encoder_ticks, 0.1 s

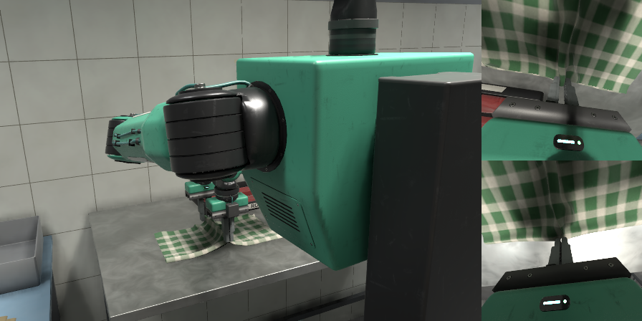R joints 67 19 -92 97 67 -84 84, 507 0 44, 0 0 -100, -7 -100 0, 2. L joints 80 4 -106 56 90 -70 -131, 688 -10 39, 0 -1 -100, 7 100 -1, 11. Torso joints 749. Base. Camera -440 480 567, 84 -47 -27, -49 -87 -3
2813,2260,1003,3156,2816,1093,3004,2,2953,2096,847,2690,3075,1248,563,11,749,0,0,2048

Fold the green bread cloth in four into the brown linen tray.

2818,2260,1009,3160,2822,1084,3005,4,2959,2099,851,2698,3076,1242,566,8,749,0,0,2048
